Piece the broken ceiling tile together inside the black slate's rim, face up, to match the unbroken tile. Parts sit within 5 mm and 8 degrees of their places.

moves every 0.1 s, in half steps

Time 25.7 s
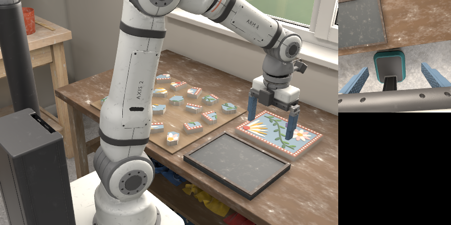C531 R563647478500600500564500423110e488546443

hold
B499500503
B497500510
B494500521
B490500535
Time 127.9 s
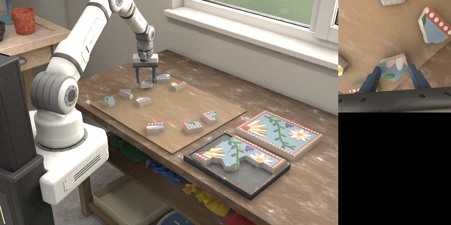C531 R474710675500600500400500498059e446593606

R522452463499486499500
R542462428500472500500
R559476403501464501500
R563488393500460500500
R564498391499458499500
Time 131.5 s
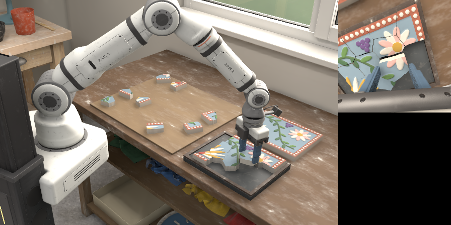C531 R563704524500600500545500411059e493585525

R501508501
R501510501
R500508500
R500508500
R500508500
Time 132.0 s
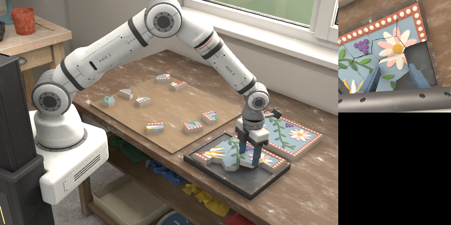C531 R564706524500600500545500411059e494586525

R500508500
R499510501
R497510503
R499508504
R500504503
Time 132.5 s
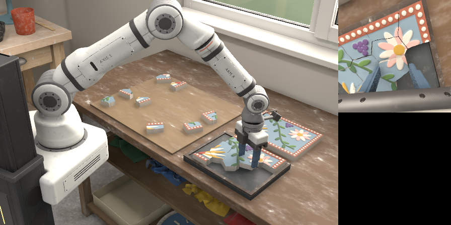C531 R563709525500600500545500411059e495587526

hold
hold
R500500500500500500510
R500500500500500500506
hold
hold
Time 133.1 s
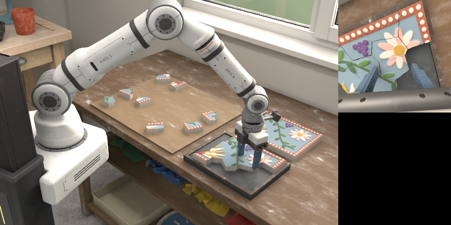C531 R563709525500600500545500411069e495588526

hold
hold
R500496500
R500484500
R496470502500504500500
R480470514500516500500
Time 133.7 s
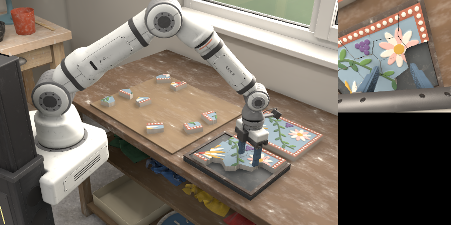C531 R563706525500600500544500410065e494586526

R458478532500530500515
R431486554500548500500
R411494570500564500500
R401498575500572500500
R400500577500574500500
